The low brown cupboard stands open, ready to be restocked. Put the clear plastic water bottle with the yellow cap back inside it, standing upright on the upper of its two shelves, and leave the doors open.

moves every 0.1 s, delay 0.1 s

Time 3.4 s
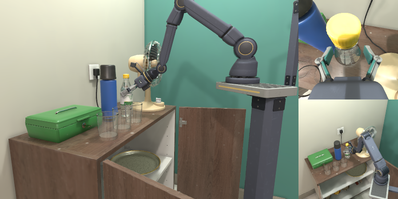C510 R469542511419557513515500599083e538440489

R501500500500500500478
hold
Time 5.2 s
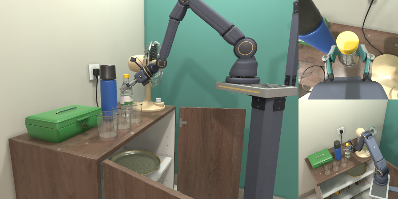C510 R469536511419557513515500599062e542436489

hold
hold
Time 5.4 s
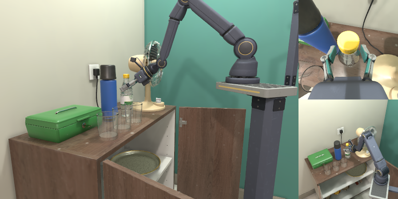C510 R469536511419557513515500599072e542436489

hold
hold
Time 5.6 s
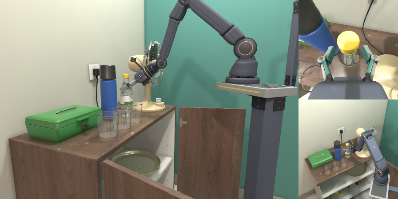C510 R469536511419557513515500599078e542436489

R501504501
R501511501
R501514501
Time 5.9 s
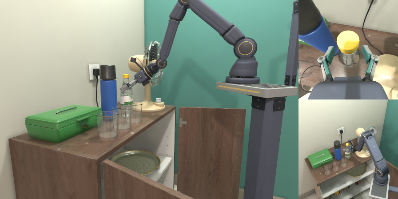C510 R469537511419557512515500599078e542436489

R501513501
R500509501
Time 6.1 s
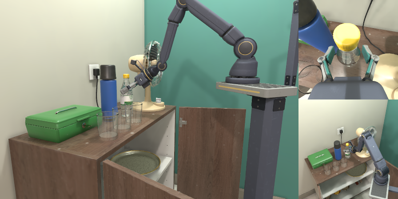C510 R469540511419557512515500599078e540438490

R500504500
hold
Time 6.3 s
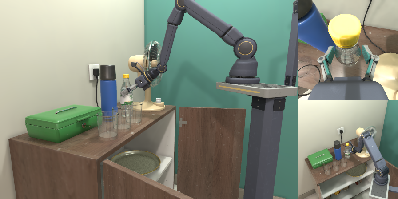C510 R469542512419557513515500599078e539440490

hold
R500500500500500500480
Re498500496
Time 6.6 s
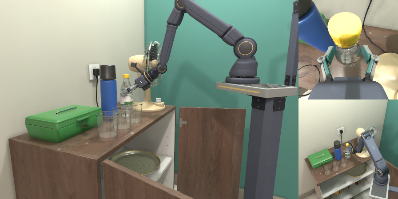C510 R470542511419557513515500599078e539440490

hold
hold
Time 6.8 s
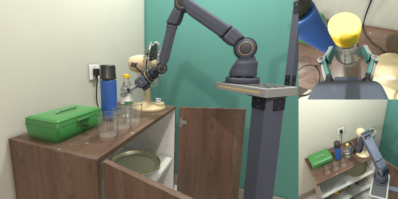C510 R469542511419557512515500599078e538440489

hold
hold
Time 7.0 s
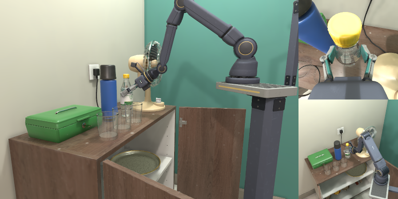C510 R470542511419557513515500599067e538440489

hold
hold
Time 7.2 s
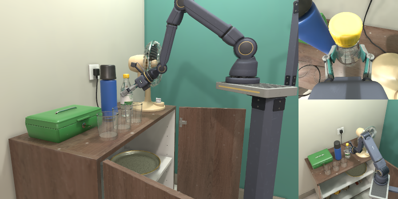C510 R469542511419557513515500599062e538440489

R500501500500500499495
hold
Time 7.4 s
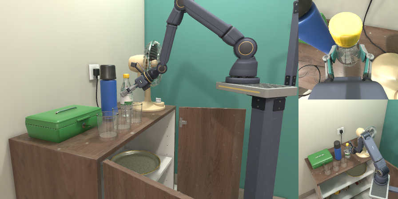C510 R469542511419557513515500599061e538440489

R500498500
R500494500
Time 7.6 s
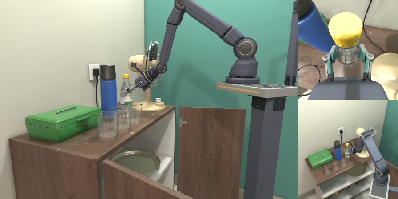C510 R470542511419557513515500599061e538440489

R500487500
R499482500500500501500
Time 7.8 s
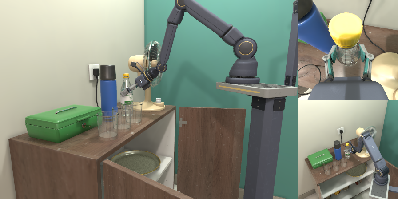C510 R470541511419558513515500599061e539439489

R500485500
R500491500
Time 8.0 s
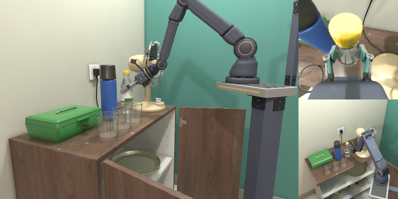C510 R470537511419558513515500599061e541437488

hold
hold
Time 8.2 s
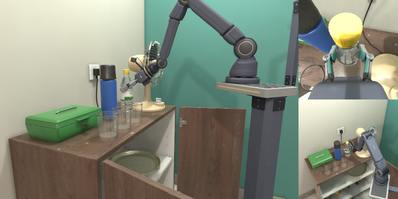C510 R470536511419558513515500599061e542435488

R505498497500498500500
R512497492500496500500
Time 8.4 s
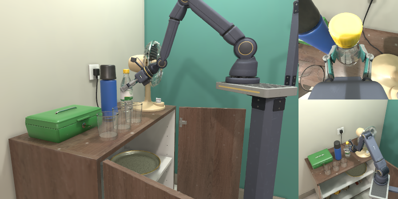C510 R470536511419557512515500599061e542435488

R520497489500494500500
R527497486500491500500
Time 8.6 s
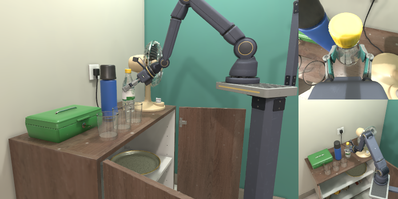C510 R473536509419557509511500599061e543434489

R535496483500488500500
R541497481500486500500
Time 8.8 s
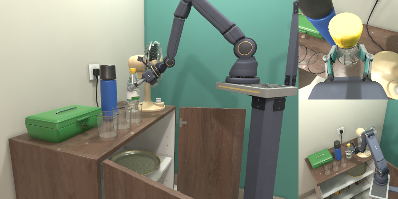C510 R480535506418558503503500600061e546432490

R545497480500484500500
R546496480500483500500
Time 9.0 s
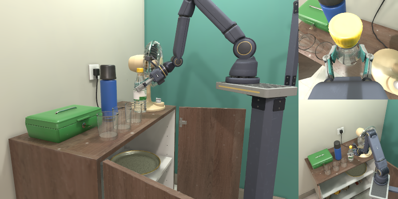C510 R490534501418557494492500600061e550430492

R544497480500482500500e513495510
R542499480499482500500e509498510
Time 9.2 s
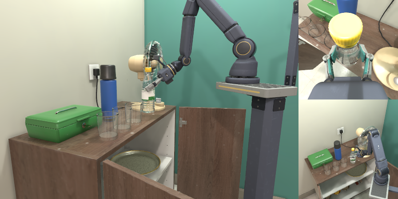C510 R500534497420557483479499598061e554428495

R538503482499482500500
R535508484500484500500
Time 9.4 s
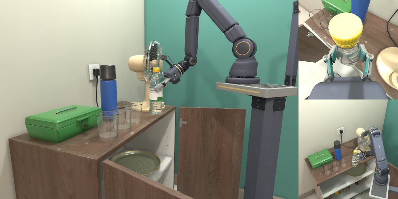C510 R509534493423557472466500594061e556427497

R530514486500486500500
R525520488500489500500
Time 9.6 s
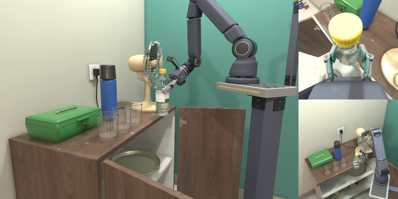C510 R516536489426557463455500589061e556429500

R519530490500493499500
R513538491500497499500
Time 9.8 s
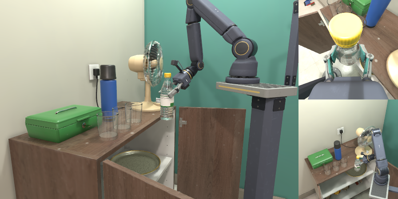C510 R521541487429557458449500586061e554433505

R508544491500501500500e472552523
R504548491500503499500
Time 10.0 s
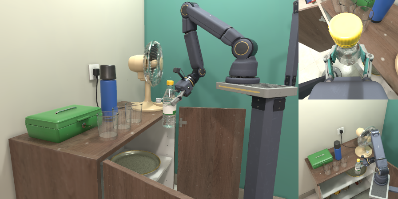C510 R523551485429556457448500585061e549443511

R500550492500504499500
R497550492500505499500
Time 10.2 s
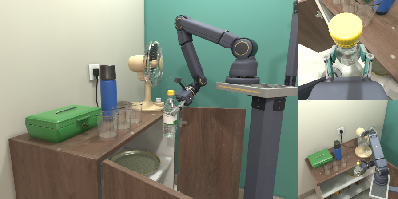C510 R523562483428556459450500587061e542456516

R494549492500506499500e484556502
R491548492500506499500
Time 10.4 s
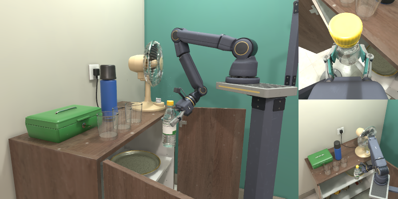C510 R522574481427556462454500589061e539470519

R487547492500507499500
R484547492500508499500
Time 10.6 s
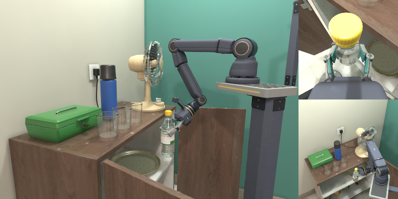C510 R520585479425556466459500591061e536483518

R480545494500508499500
R476542496500508499500e495536486
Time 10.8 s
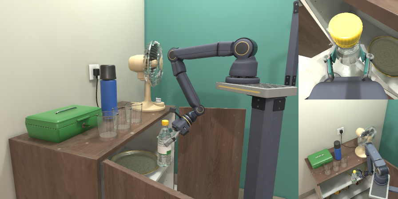C510 R516596477423556471465500594061e535495517

R470539498500509499500
R464535499500509499500
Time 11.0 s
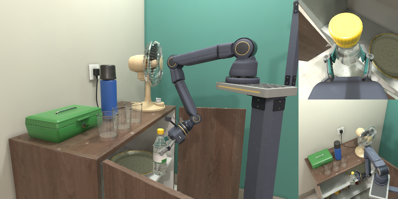C510 R510606476421557476471500596061e534504514

R460531502500509499500
R459527504500509499500
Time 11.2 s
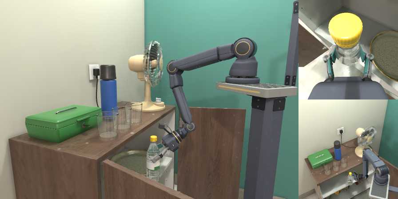C510 R501614476420557481478500597061e533511511

R461522504500508499500
R464518504500507500500
